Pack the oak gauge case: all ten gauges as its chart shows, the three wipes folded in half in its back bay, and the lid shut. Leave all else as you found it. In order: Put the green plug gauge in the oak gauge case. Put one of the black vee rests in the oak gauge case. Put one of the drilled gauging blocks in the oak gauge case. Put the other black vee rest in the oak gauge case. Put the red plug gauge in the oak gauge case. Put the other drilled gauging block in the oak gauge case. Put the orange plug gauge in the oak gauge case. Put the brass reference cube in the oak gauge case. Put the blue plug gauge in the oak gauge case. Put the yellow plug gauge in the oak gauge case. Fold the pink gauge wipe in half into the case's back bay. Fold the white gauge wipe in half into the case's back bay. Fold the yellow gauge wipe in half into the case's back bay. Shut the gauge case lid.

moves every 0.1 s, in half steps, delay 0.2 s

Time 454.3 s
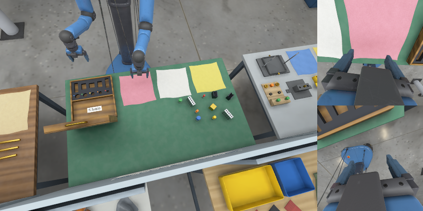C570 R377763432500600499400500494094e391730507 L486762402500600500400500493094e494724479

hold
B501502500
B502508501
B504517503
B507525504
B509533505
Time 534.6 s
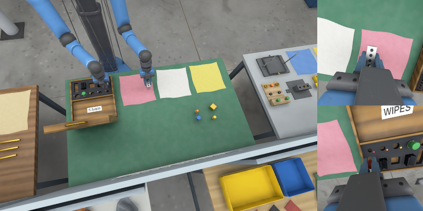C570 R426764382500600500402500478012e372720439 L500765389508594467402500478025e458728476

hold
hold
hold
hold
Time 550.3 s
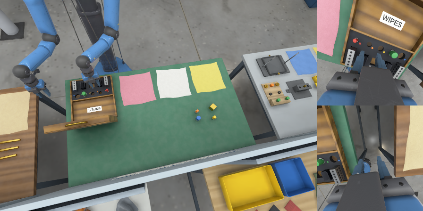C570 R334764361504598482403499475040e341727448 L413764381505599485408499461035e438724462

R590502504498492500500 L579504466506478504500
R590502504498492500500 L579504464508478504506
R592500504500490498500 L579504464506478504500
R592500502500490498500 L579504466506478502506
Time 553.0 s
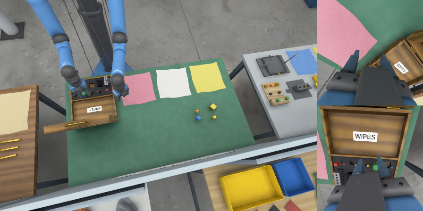C570 R396765363509598481410500457040e358725445 L459766364500600500430500429063e455715443

B507538500
B508542500
B509547500
B510552499
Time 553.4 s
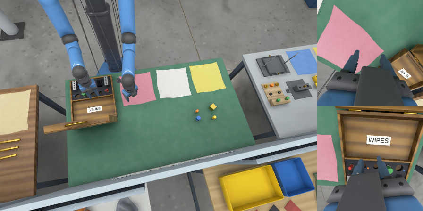C570 R412765363509598481410500457040e372726445 L475766364500600500430500429063e468715443

B511556499
B511560500
B512563501
B513566500
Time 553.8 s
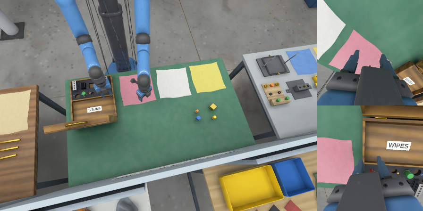C570 R435765364509598481410500457040e395725446 L498766364500600500429500429063e491715443

B513568499
B513569500
B513570500
B513570500
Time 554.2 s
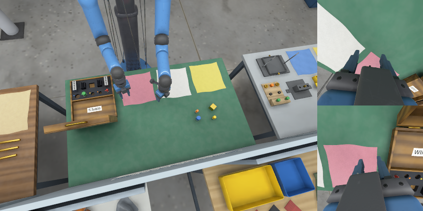C570 R466765364509598481410500457040e424725446 L529766365500600500429500429063e521715444

B513570500
B513569500
B513567500
B513565500
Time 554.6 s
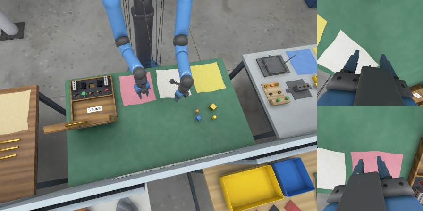C570 R498765365509598481410500457040e456725447 L561766365500600500429500429063e553715444

B512562500
B511559499
B510556500
B510552500
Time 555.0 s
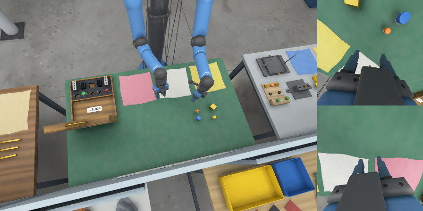C570 R527765365509598481410500457040e486725447 L590766365500600500429500429063e582715445

B509547500
B508541500
B507536500
B506530500
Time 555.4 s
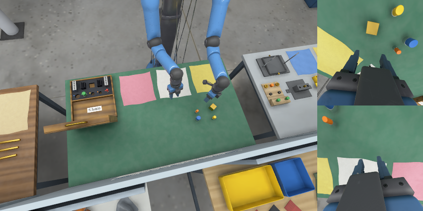C570 R547765366509598481410500457040e509725447 L610766366500600500429500429063e606715445

B504524500
B503518500
B502512500
hold
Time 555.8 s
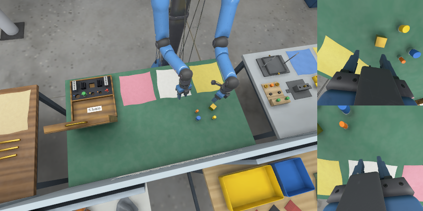C570 R562765366509598481410500457040e523725448 L625767366500600500429500429063e620715445

hold
hold
hold
hold
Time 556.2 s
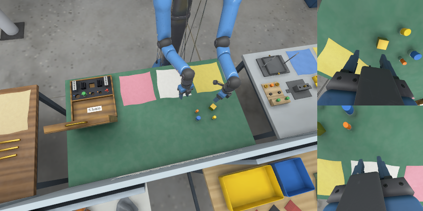C570 R564765366509598481410500457040e526725448 L627766366500600500429500429063e623715445

hold
L500504492
L496510480
L489518464
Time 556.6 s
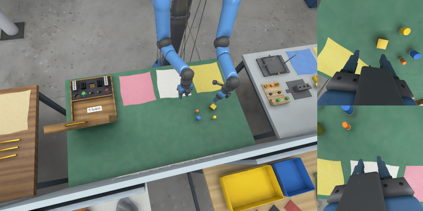C570 R564765366509598481410500457040e526725448 L627766366500600500429500429063e623715445

L485526452
L489532456
L493534468
L496536482
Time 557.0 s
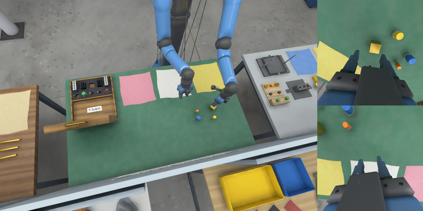C570 R564765366509598481410500457040e526725448 L625771358500600500429500429063e622710438

L500538494
L500538500
L500534500
L498526500
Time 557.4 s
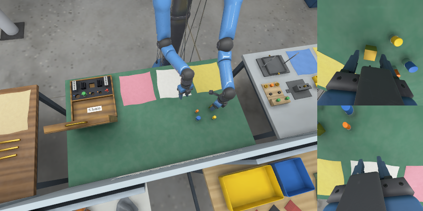C570 R564765366509598481410500457040e526725448 L624780354500600500429500429063e622705432

L500516500
L500506500
hold
hold
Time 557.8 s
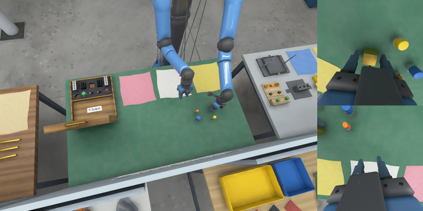C570 R564765366509598481410500457040e526725448 L624785354500600500429500429063e622704431

hold
hold
L498500500
hold
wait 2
